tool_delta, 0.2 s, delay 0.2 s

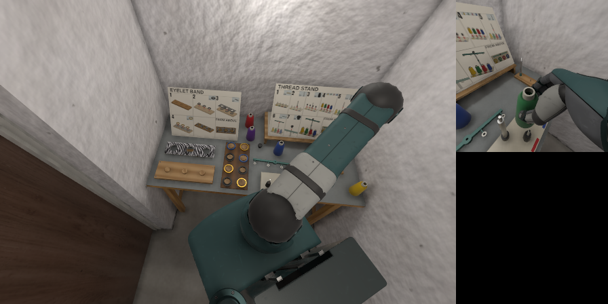R 387 871 431, -9 85 51, 99 2 14, 39, tips 15 20 124, 21 73 125, 4 74 125. Base. Camera 1073, 0 86 52, 100 0 0

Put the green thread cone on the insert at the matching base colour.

R484426502503501489485t501515497i500490498m500495499 B500500500
